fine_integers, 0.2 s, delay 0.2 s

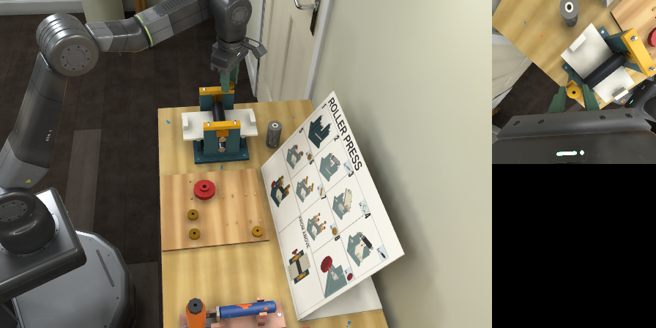R 677 -46 150, 0 0 -100, -88 -47 0, 31. Base. Camera 198 -833 937, 37 52 -77, 85 -52 5
67730,-4621,14966,26928,-16151,-37,3135,0,0,0

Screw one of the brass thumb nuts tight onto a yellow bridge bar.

67729,-4620,14952,31272,-2751,-43,3135,-4,-4,0
